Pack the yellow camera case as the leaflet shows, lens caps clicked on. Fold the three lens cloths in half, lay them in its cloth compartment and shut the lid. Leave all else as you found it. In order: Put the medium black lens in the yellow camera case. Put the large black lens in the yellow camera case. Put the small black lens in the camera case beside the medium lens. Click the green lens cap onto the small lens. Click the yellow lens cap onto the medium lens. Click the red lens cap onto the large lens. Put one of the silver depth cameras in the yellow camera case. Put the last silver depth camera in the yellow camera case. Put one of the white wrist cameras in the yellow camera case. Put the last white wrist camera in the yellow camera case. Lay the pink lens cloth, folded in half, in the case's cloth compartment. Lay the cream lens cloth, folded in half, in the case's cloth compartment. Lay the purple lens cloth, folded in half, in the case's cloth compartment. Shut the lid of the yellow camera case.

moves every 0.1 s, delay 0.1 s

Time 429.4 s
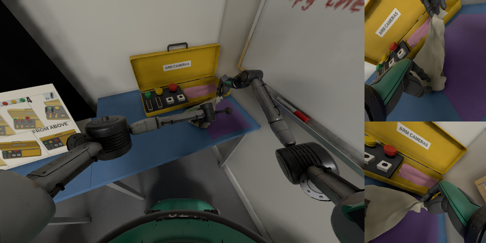C552 R552612384485599503481494598000t509550620i520552626m504562626r488550622l473552609e580579278 L523634355500600501515501401018t513477626i521453625m504436625r487453621l472451609e453567291 E500546

Lt502481498
hold
Lt502481498
Lt502479497
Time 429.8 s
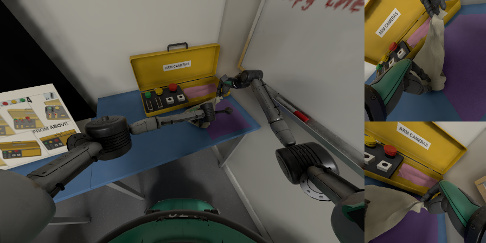C552 R552612384485599503481494598000t509550620i520552626m504562626r488550622l473552609e580579278 L523633355500600501515501401015t513474627i521453625m504436625r487453621l472451609e453567291 E500546

Lt502479496i500501500m500501500r500497500l500497500
Lt504472492i499507497m500504499
Lt505467487i499511495m500506498r500498500
Lt505468486i499511495m500506498
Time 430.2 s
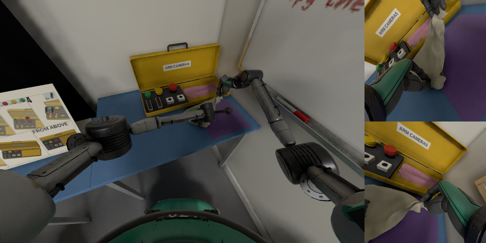C552 R552612384485599503481494598000t509550620i520552626m504562626r488550622l473552609e580579278 L523633355500600501515501401003t513464626i521455624m504437625r487451621l472449609e453567291 E500546

Lt505474488
Lt505484493
L498500500
L498497500
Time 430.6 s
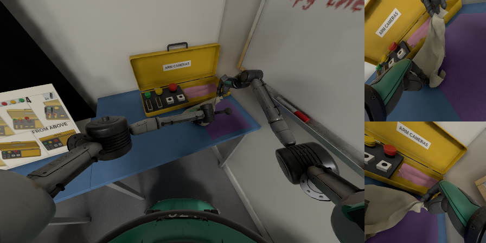C552 R552612384485599503481495598000t509550620i520552626m504562626r488550622l473552609e580579278 L523634355500600502515502401000t509448620i519457623m503441623r487450621l472448609e453568290 E500546

L498493501t508485493m501503499e496495503
L500491500e497494504
L500490499
L500490499
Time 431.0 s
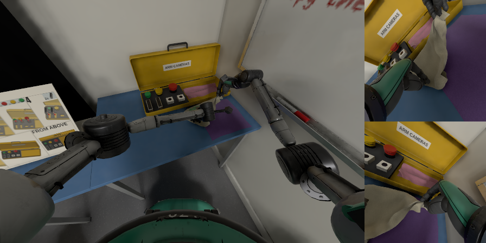C552 R552612384485599503481495598000t509550620i520552626m504562626r488550622l473552609e580579277 L522632355500600502515502401000t509448620i518456623m504439625r487450621l472448609e452566291 E500546

L500489500i501508496r500499500l500499500
L500490500i501506496
L500493500
L500497500
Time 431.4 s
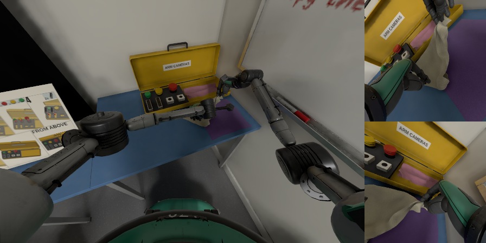C552 R552612384485599503481495598000t509550620i520552626m504562626r488550622l473552609e580579278 L522628355500600502515502401000t510447620i520456623m504439624r487450621l472448609e451565292 E500546

Lt506494498i502501499m500502499
Lt505502501i503496502m501500500
Lt504506503i503495504m500499501
L499496496501503500500t503509503i503493504m500498501r500497501l500498501
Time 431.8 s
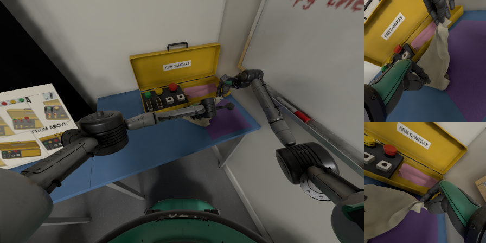C552 R552612384485599503481495598000t509550620i520552626m504562626r488550622l473552609e580579278 L522627355499600502515502401000t511446620i521456622m504438625r487449621l472447609e451565292 E500546

L498490490501510501500t502520504i502483505m500492501r499487502l498489502
L497486485501515502500t502528503i503475504m500486500r500476501l499480501
L497485483501517503500t502531502i501473501m500486500r501480500l501476499
R499499499 L498485484501517503500t501522500i499482500r501489499
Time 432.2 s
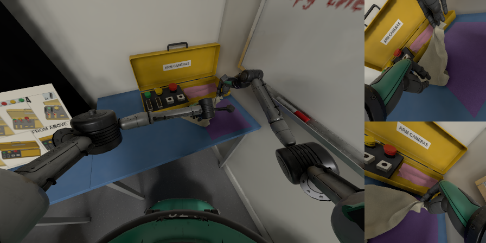C552 R552612384485599503481495598000t509550620i520552626m504562626r488550622l473552609e580579277 L522623351498600504503504400013t513464624i524441627m504430626r487438623l470437611e445564293 E500546

R499497498 L498486485501516502500i498489499r500492499l501490499e480490503
R497494497501500499500 L500488486502516503500i498495499
R495489495502500499500 L501491486504515504500l500498500
R492485492503500499500 L503494487505515505500t501500500r500498500
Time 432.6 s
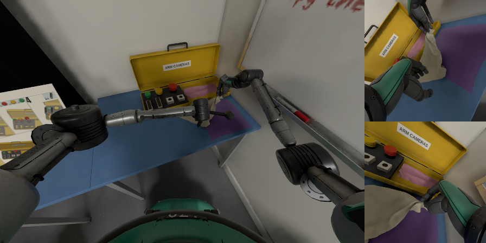C552 R551611383486599503481494598000t509550620i520552626m504562626r488550622l473552609e580579277 L521618345496600507479506402048t513485624i522422627m504421626r487423622l472419609e437561294 E500546

R491482491503500498500 L504496489505515505500
R491481491503501498500 L505496490505514505500i499500499
R491481491503501498500 L505497489505514505500t501500500
R490480491503500498500 L505497489505514505500
